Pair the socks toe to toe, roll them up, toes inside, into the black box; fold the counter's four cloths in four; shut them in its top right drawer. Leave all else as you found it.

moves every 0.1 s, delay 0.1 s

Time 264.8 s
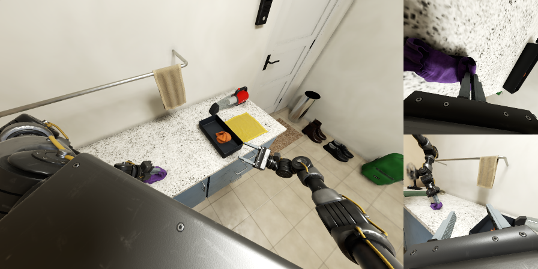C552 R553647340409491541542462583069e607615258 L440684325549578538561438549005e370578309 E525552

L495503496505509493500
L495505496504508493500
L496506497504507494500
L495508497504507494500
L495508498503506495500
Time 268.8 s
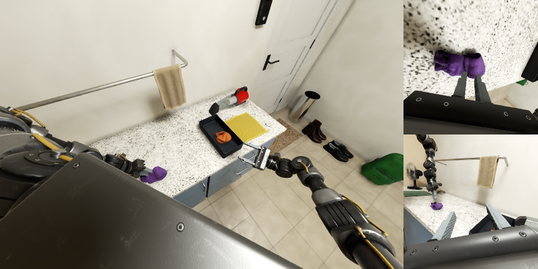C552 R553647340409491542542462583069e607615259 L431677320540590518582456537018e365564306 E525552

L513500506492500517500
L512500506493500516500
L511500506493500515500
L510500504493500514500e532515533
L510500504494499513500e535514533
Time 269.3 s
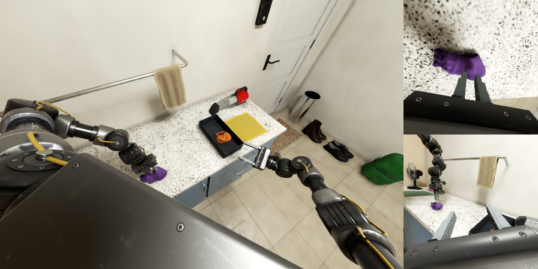C552 R553647340409491542542462583069e607615258 L436677323513599506590486541018e374570318 E525552

L509500504495499511500e534511529
L505500503497500507500
hold
hold
hold
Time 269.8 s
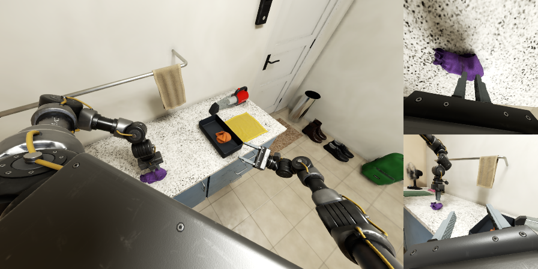C552 R553647340409491542542462583069e606615258 L439677324500600500591499541018e386574329 E525552

hold
hold
L502501500
hold
hold
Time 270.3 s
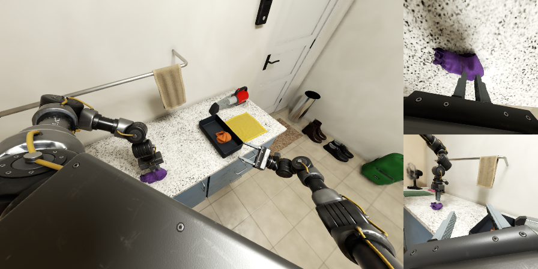C552 R553647340409491542542462583069e607615258 L439677324500600500591499541018e386574329 E525552

hold
L501503501499496502527
L503506502498492503500
L505507503497490504500
L504508503497489505500
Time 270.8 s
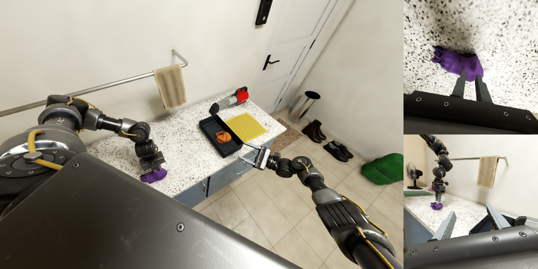C552 R553647340409491542542462583069e607615258 L440679325498600498588503548029e389576331 E525552

L505509504497488505500
L505509504497487505500
L505509504496486505500
L505510504496487505500
L504513503497490504500
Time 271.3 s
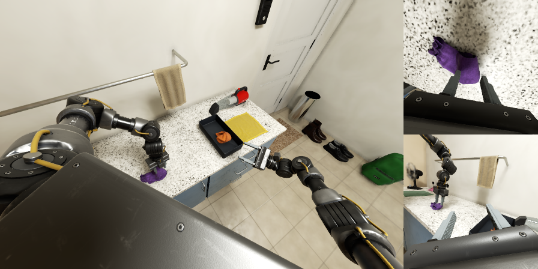C552 R553647340409491542542462583069e607615258 L443684327490599490573514566045e398580335 E525552

L503514501499494503500
L501514500
L500513500
L499513500
L500511500
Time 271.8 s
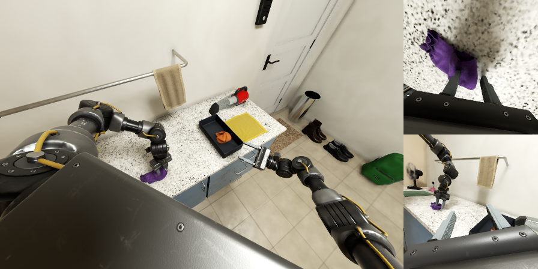C552 R553647340409491542542462583069e607615258 L443691328487598487568518572045e403585336 E525552

L500507500
hold
hold
hold
L498501498500500499492
L496500495
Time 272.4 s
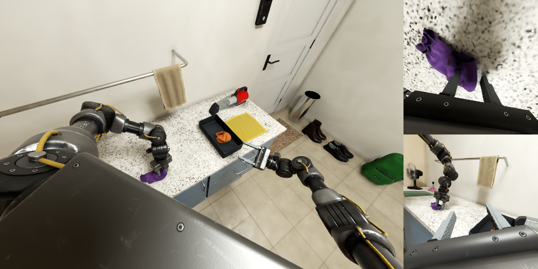C552 R553647340409491542542462583069e607615259 L443693328487598487568518571045e404587336 E525552

L495500494501500499492
L496500496502500498492
L496500497502500498500
L498500498502500498492
L498501498503500498500
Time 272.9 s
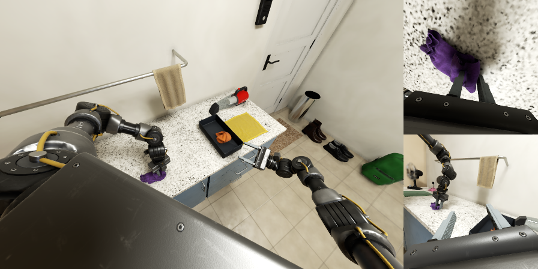C552 R553647340409491541542462583069e607615259 L441692326490599489568515572024e400586334 E525552

L498501498503500497492
L498501498502500497500
L498501499502500497494
L499501499502500498500
L499501499501500499496
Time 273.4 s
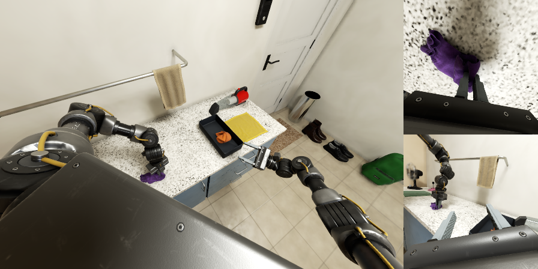C552 R553647340409491541542462583069e607615259 L441692325493600493568510572011e396585332 E525552

hold
hold
L499498499503500497500
L498496499507500494497
L497494498508500492497
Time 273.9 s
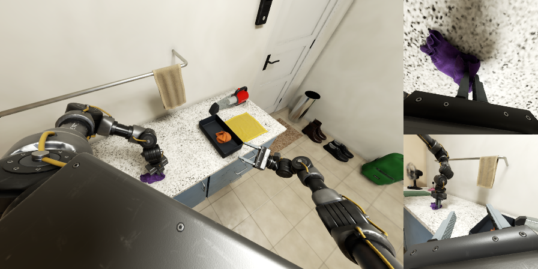C552 R553647340409491542542462583069e606615258 L440691324497600496569505572009e391584329 E525552

L498492497508500492497
L498490498509500491497
L498490498510500490497
L495491497510502490500
L492492496510504489500
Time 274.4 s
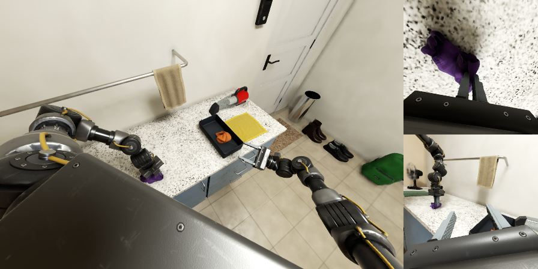C552 R553647340409491541542462583069e607615258 L439687323510599511568485572008e381579322 E525552

L489492496510506488500
L488491496511506488500
L489491497511506488497
L489492497511507488500
L488496496510508488500
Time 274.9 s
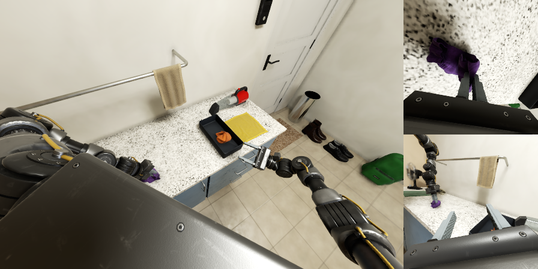C552 R553647340409491541542462583069e607615259 L434683321531592526569460561008e369572309 E525552

L487500495509509488500
L488501496508509488500
L489501496508509489500
L491502496507508491500
L492504495505506492500
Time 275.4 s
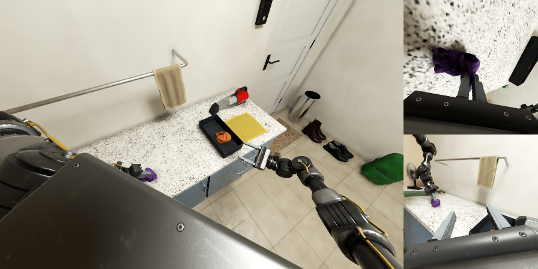C552 R553647340409491542542462583069e607615258 L428682319553578533566438542008e365572304 E525552

L493506496504504493500
L493508497503503494500
L494508498503503495500
L495507498503502496500
L497504498502501497500
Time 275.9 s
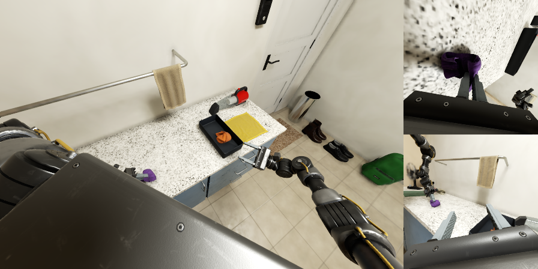C552 R553647340409491542542462583069e607615258 L424686317565568533561427531008e366578302 E525552

Le503503503
L500500500500500500500
hold
hold
hold
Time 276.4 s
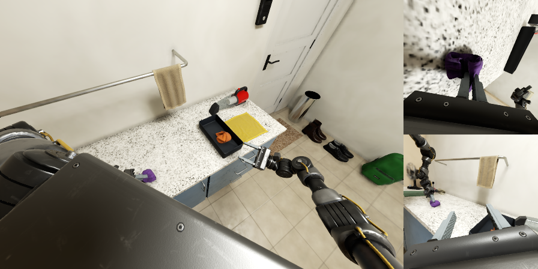C552 R553647340409491542542462583069e607615258 L423687317567567533560425530008e367579303 E525552

hold
hold
L499499500
hold
hold
hold
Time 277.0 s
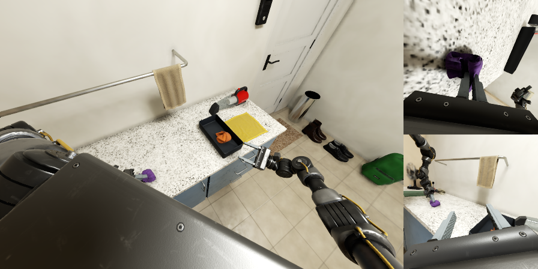C552 R553647340409491542542462583069e607615258 L423687317566567533560426530008e367579303 E525552

hold
L500502499500500500510
L499503499
L498504499
L499504499
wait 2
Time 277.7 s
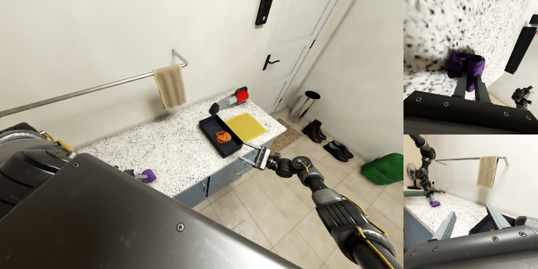C552 R553647340409491542542462583069e607615258 L422688316566567533560426530018e368581302 E525552

hold
hold
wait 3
L494502498499500502500
L489504495499500503500
L487503493499500503500
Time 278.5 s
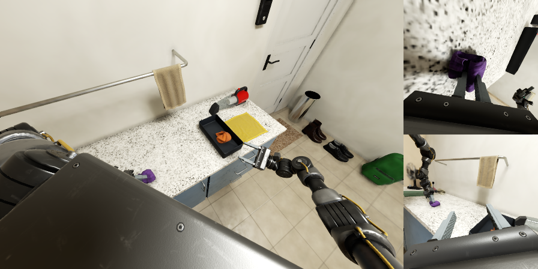C552 R553647340409491542542462583069e607615258 L421689316565568533561427531018e367580302 E525552

L487502493498500503500
L485501493498500503500
L484500492499500503500
L483500491499500503500
L483499492498500504500
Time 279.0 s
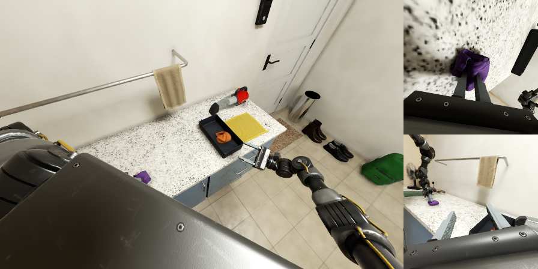C552 R553647340409491542542462583069e607615258 L413690312562572531565431532018e366578301 E525552

L486493494496500507500
L490487496495500511500
L496483498494500513500
L501483499493500514500
L506485502492500514500
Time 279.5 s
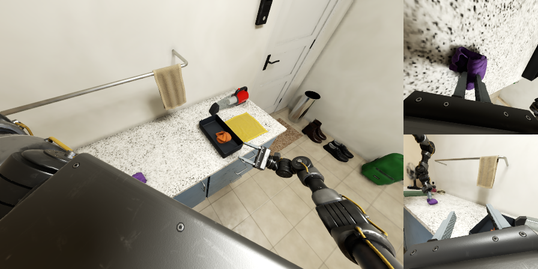C552 R553647340409491542542462583069e607615258 L408684310548584525575446538018e363567301 E525552

L510487504492500515500
L512487506492501515500
L512487506492501514500
L512489505493500513500
L512490505494500513500
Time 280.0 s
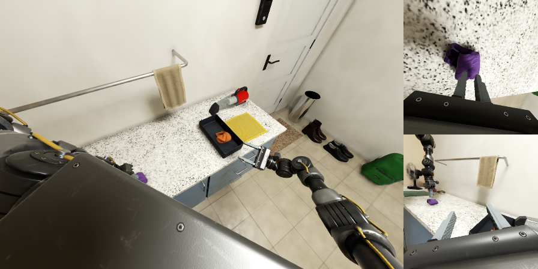C552 R553647340409491542542462583069e607615258 L413677312525596512586473543018e361557302 E525552

L513493506495500511500
L513498507495500509500
L513500507496500508500
L513500507496500507500
L512500505496500507500
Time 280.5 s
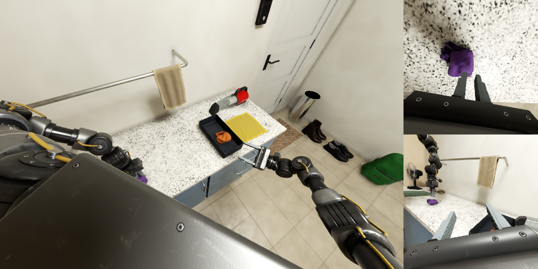C552 R553647340409491542542462583069e607615258 L419675315507600504589492544018e366563308 E525552

L511500505497500506500
L507500503498500504500
L502500501
hold
hold
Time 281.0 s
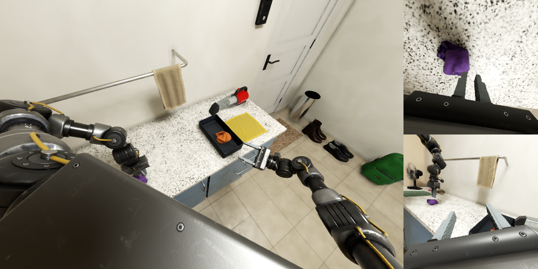C552 R553647340409491542542462583069e607615258 L423675317500600500590500544018e371569315 E525552

L497504499499497502540
L495508499498495504540
L493512498497494506540
L491513498496494506536
L490514498496493507500
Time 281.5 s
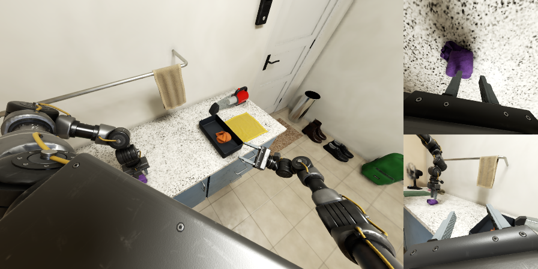C552 R553647340409491542542462583069e607615258 L421679316494600496586507550046e374571317 E525552

L490515497496493507500
L492517497496494506500
L495517498497495505500
L497516499e509509506
L499515499
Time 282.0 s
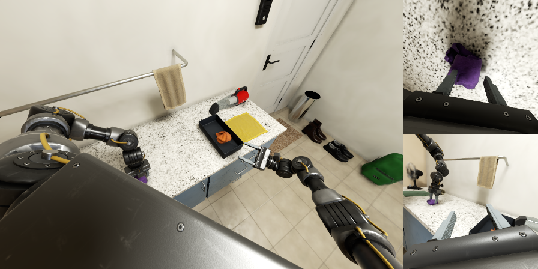C552 R553647340409491542542462583069e607615258 L417687315485598489579519559061e379578321 E525552

L500513500
L500511500
L500507499
hold
hold
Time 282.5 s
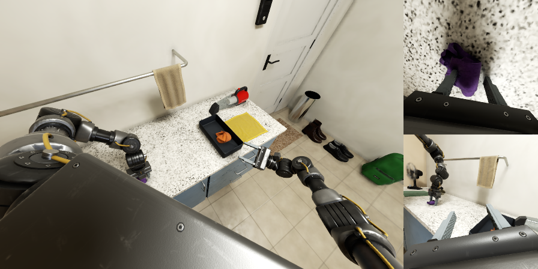C552 R553647340409491542542462583069e607615258 L416692315484598489579519559061e382581322 E525552

hold
L497499498500500500492
L493498495
L491498494500500499500
L492498494501500499500
L494498496502500498492
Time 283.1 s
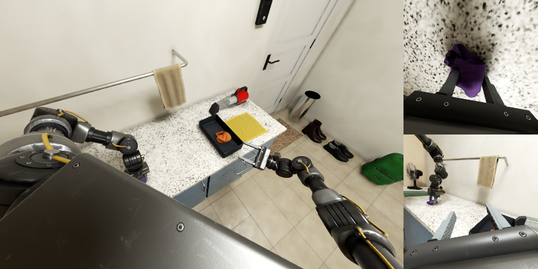C552 R553647340409491542542462583069e607615258 L414692313485598489579519559053e380580320 E525552

L496499497502500497500
L497499498502500497492
L498499498502500496500
L498499498503500496492
L498500498503500497500
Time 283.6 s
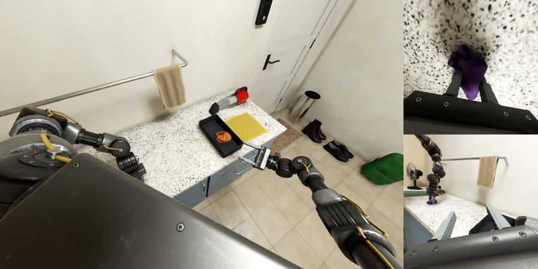C552 R553647340409491541542462583069e607615258 L412691312490599492580512559031e375577317 E525552

L499500499501500498492
L500500499500500499500
L500500500500500500492
L500500500
L500500500500500500492
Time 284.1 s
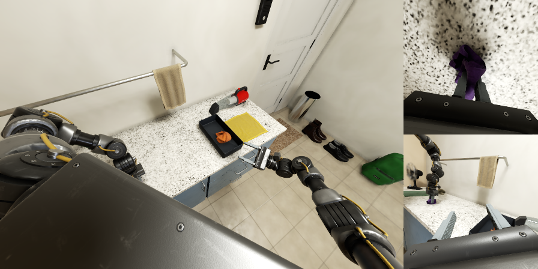C552 R553647340409491542542462583069e607615258 L411691311492600494580510559018e373575315 E525552

L500500500501500499500
L500496500503500496500
L500491500505500493500
L499488499506500491493
L499486498507500490500
